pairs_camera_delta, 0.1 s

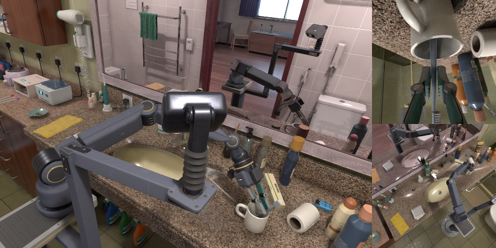R 241 260 735, 40 91 -10, 82 -32 47, 10. Camera 1594, 6 -87 -49

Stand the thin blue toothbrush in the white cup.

position x=+0 y=+2 z=+1 rotation rx=+0.1 ry=-0.1 rz=+0.0 grip=-10
